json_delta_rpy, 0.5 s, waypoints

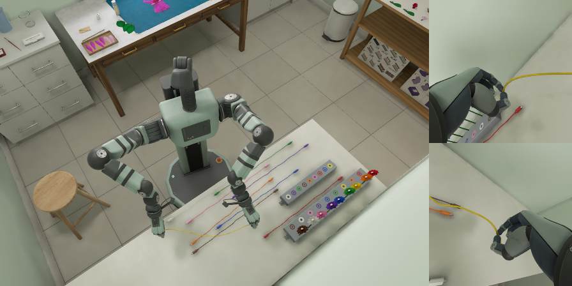R 492 -307 148, 6 5 -100, 96 -27 4, 0, tips 14 29 91, 16 44 92, 5 37 55, -9 35 49. L 615 93 141, 33 3 -94, -92 -20 -33, 0, tips 14 -30 91, 16 -45 92, 6 -37 55, -8 -36 49. Base. Camera 920 -174 1570, -48 16 -86, 36 93 -3

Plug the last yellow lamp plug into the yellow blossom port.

{"right": {"position": {"x": 4.8, "y": 28.0, "z": 16.1}, "rotation": {"roll": 16.7, "pitch": -4.3, "yaw": -1.8}, "thumb": {"thumb_x": 0.4, "thumb_y": 4.1, "thumb_z": -2.0}, "index": {"index_x": 0.8, "index_y": -4.2, "index_z": -2.2}, "middle": {"middle_x": 0.0, "middle_y": 0.1, "middle_z": 0.2}, "ring": {"ring_x": 0.0, "ring_y": -0.4, "ring_z": -0.6}}, "left": {"position": {"x": -23.9, "y": 11.5, "z": 16.9}, "rotation": {"roll": -18.2, "pitch": -4.3, "yaw": 11.2}, "thumb": {"thumb_x": 1.0, "thumb_y": -3.9, "thumb_z": -2.0}, "index": {"index_x": 0.6, "index_y": 4.0, "index_z": -2.2}, "middle": {"middle_x": -0.1, "middle_y": 0.1, "middle_z": 0.2}, "ring": {"ring_x": 0.0, "ring_y": 0.0, "ring_z": 0.1}}, "base": {"forward": 0.0, "left": 0.1, "turn_left": 0.0}}
